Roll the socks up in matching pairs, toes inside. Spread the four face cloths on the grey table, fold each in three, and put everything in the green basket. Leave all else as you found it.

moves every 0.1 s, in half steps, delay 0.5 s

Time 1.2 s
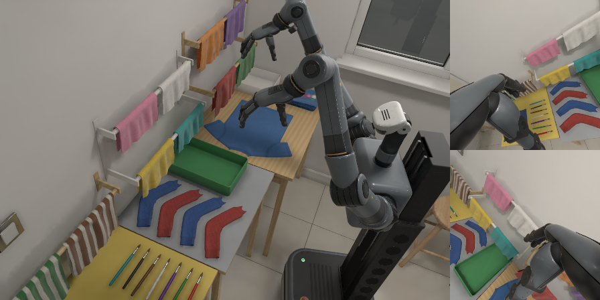C544 R542681565500600500401500512096t517487622i529606624m506607625r482607621e614704580 L536672455500600500599500488096t517513622i529394623m506393625r482393621e595697415

hold
B505500500
B517500500
B532500500
B544500501
B548500501
B545500501
B535500501
B520500500
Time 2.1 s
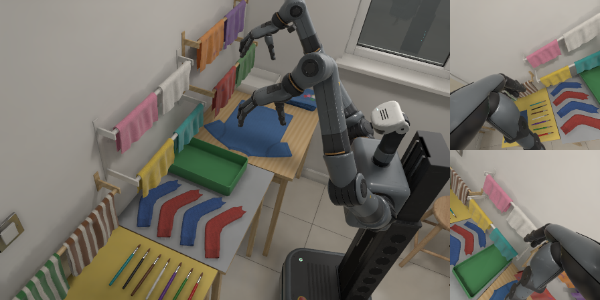C544 R537680566499600500401499512096t517487622i529606624m506607625r482607621e607704581 L531671455499600500599501488096t517513622i529394623m506393625r482393621e588697416

hold
hold
hold
hold
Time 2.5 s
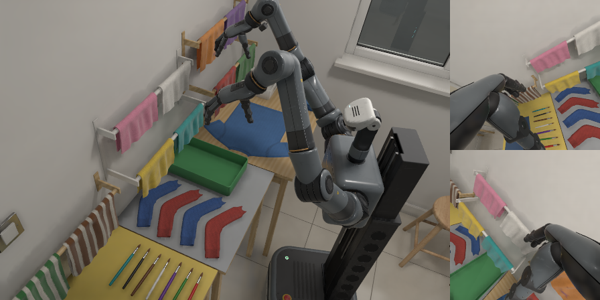C544 R513682568500600500401500512096t517487622i529606623m506607625r482607621e588704583 L507673458501600500599499488096t517513622i529394623m506393625r482393621e570698418

hold
hold
hold
hold
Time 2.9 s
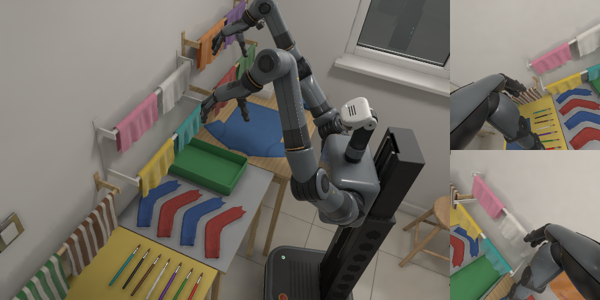C544 R515681568499600500401499512096t517487622i529606623m506607625r482607621e586704583 L509671458500600500599500488096t517513622i529394623m506393625r482393621e568697418

hold
hold
R500526488500498500500t500502501i500499501m500499500r500498500e507516524 L495530499t500498501i500501501m500501500r500502500e503512466
R506552478500494500500t500507502i500496501m500498500r500497500e514530545 L495560496500502500500t500493502i500504501m500502500r500504500e510522434
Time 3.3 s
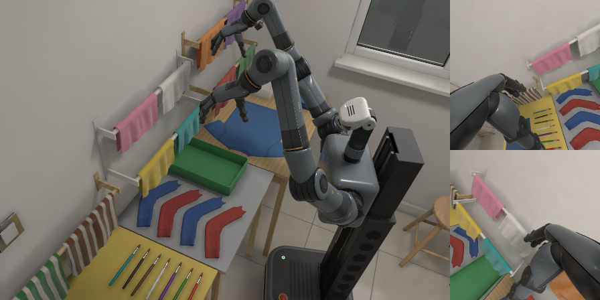C544 R514681568500600500401500512096t517487622i529606623m506607625r482607621e586704583 L508672458500600500599500488096t517513622i529394623m506393625r482393621e568698418

R507562473500494500500t500501500i500499500m500499500e514536548 L496570493t500499500i500501500m500501500e517522430
R505560472499494498500t500512503i499493502m500493500r500497500 L494568494t500488503i499507502m500507500r500503500e515522443
R504560475499494498500t500501500i500498501m500496500 L493568495t500499500i500502501m500504500r500502500e509528451
R503560477499494498500t500502500i500497500m500498500r500498500 L489568497500502500500t500498500i500503500m500502500r500503500e503530457
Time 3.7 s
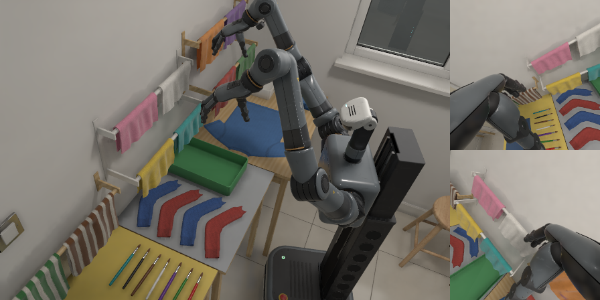C544 R514683567499600500401499511096t517488622i529606624m506607625r482606621e587706585 L508674458500600500599500488096t517512622i529394624m506393625r482393621e568698415

R502558476498494501500t500499500i500500499m500501500r500497500 L490566499t500501500i500500499m500499500e503530461
R502558476498492501500t500505501i500497500m500499500r500496500 L492566498502502499500t500495501i500503500m500501500r500503500e506528466
R502558476499492498500t500501500i500499500m500499500 L492566498t500499500i500501500m500501500
R500558477499494498500t500507501i500496501m500498500r500496500 L488564500500502500500t500493501i500504501m500502500r500504500
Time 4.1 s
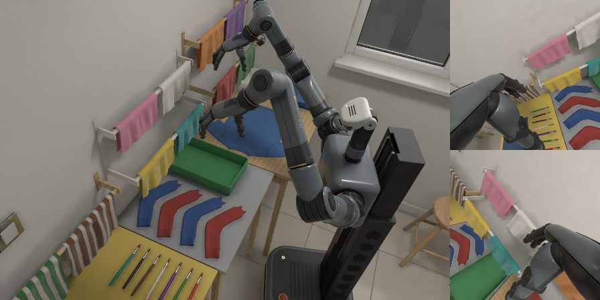C544 R515697562500600501400500507088t517496624i528600625m506601625r482603621e589713594 L506690457500600500599500487088t517504624i528400625m506399625r482398621e571704402

R499558478500494500500t500498499i500498500m500498500r500498500 L486564499t500502499i500502500m500502500r500502500
R497558479500494500500t500502499i500496500m500495500r500496500 L487564501500502500500t500498499i500504500m500505500r500504500
R499556478499494498500t500500499m500495500 L487564501t500500499m500505500
R499556478499494498500t500503500i500497500m500495500r500496500 L487564501500502500500t500497500i500503500m500505500r500504500
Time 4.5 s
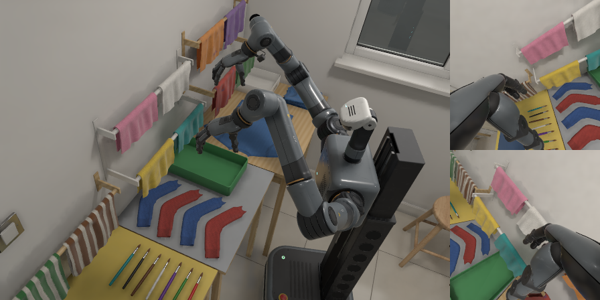C544 R516710556500600500400500501085t517497625i528598625m506601625r483599621e591720599 L504704457500600500599500486086t517503625i528402625m506399625r483401621e572710394

R497556479500494500500t500503500i500499500m500499500 L487562501t500497500i500501500m500501500
R495556480500494500500t500511501i500495500m500497500r500497500 L486562504t500489501i500505500m500503500r500504500e505514485
R495556480500494500500t500501500i500499500 L484560505502502499500t500499500i500501500r500502500e505512488
R495556480498494501500t500502500i500499500m500498500r500497500 L484562505t500498500i500501500m500502500r500503500
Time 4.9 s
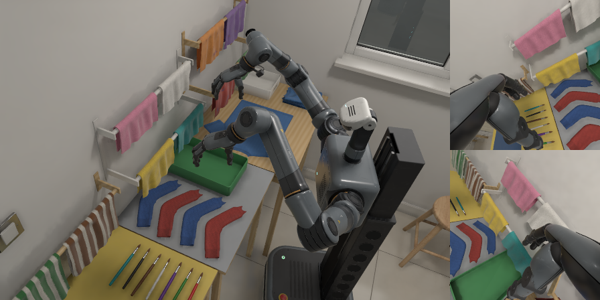C544 R515723551500600500400500497080t517499624i528594625m506597625r483595621e592725603 L501719457500600500599500484080t517501624i528406625m506403625r483405621e573716389

R493554481498494501500t500511500i500494500m500495500 L484560505500502500500t500489500i500506500m500505500r500502500
R493556481500494500500t500502500i500497500r500496500 L483560503t500498500i500503500r500504500
R492556479500494500500i500497499m500495500 L483560503i500503499m500505500
R494554478500492500500t500501499i500498500r500496500 L482560506500502500500t500499499i500502500r500504500
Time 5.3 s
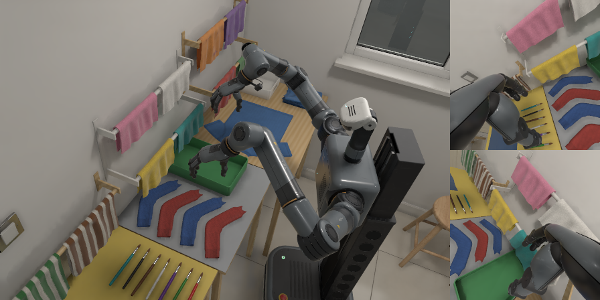C544 R514736547500600501400500492070t517506624i528591625m506594625r483592621e593730605 L498733458500600500599500483070t517494624i528409625m506406625r483409621e574719386

R493554481500492500500t500499499i500499500m500498500r500498500 L483558507t500501499i500501500m500502500r500502500
R493554483499494498500t500502500i500497500m500498500r500497500 L482556506t500498500i500503500m500502500r500503500
R493554481499494498500t500512499i499490499m500494499e496510500 L482558506t500488499i499510499m500506499
R492554479500494500500t500503500i500496500m500495500r500496500 L483558507500502500500t500497500i500504500m500505500r500504500
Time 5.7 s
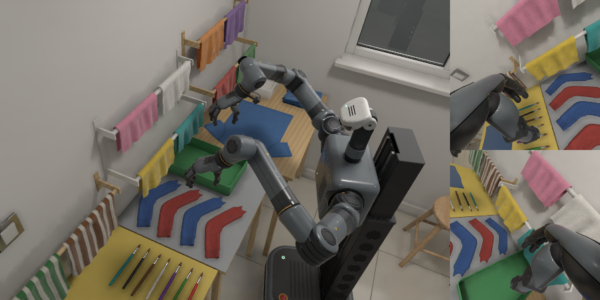C544 R513748542500600500401500487063t517509624i527587625m506589625r484588621e592734606 L494746458500600500598500482063t517491624i527413625m506411625r484412621e573723385

R492552479501494502500t500503500i500498500m500498500 L483556507t500497500i500502500m500502500e492510502
R493554481500494500500t500506499i500497500m500496500r500496500 L482556508501502502500t500494499i500503500m500504500r500504500
R493554483500494500500t500499500i500499500m500497500 L482554508501502502500t500501500i500501500m500503500
R490552483498494501500t500499500i500499500m500498500r500498500 L482556508t500501500i500502500m500502500r500502500
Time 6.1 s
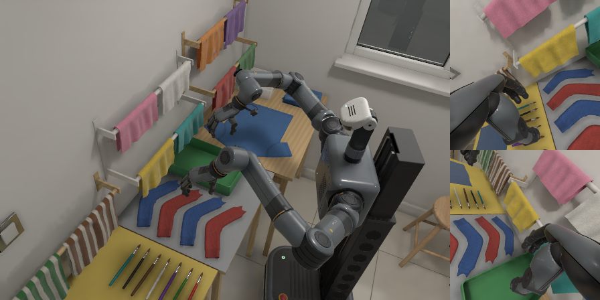C544 R511762537501600500402501481052t517514624i527581624m506584624r484585621e591738607 L489761460501600500598499481052t517486624i527419624m506416624r484415621e570727385

R489554481498494501500m500498500r500498500 L482556508500502500500m500502500r500502500
R489554481500496500500t500499500i500499500r500498500 L480556509t500501500i500501500r500502500
R488552484500496500500t500504500i500498500m500499500 L478554510t500496500i500502500m500501500
R485552486500496500500t500502500m500498500r500498500 L478554510t500498500m500502500r500502500
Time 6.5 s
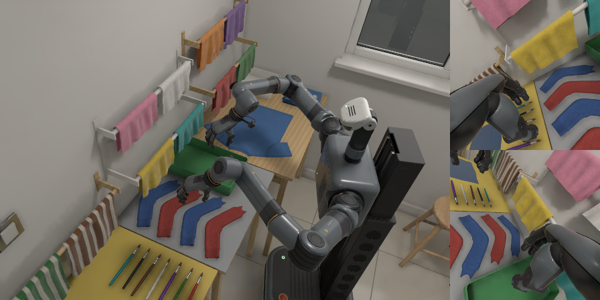C544 R509773533500600501403500477046t517517623i526579625m506580624r484581621e589741606 L485773462500600500598500480046t517483623i526421625m506420624r484419621e568730386

R480552486500496500500t500503500m500499500 L476552511t500497500m500501500
R477550488t500507499i500496500m500497500r500498500 L475550512500502500500t500493499i500504500m500503500r500502500e480516516
R475552489500496500500t500501500i500499500m500500501 L472552512t500499500i500501500m500500501e479514519
R473550490t500504500i500497500m500499500r500498500 L471550514t500496500i500503500m500501500r500502500
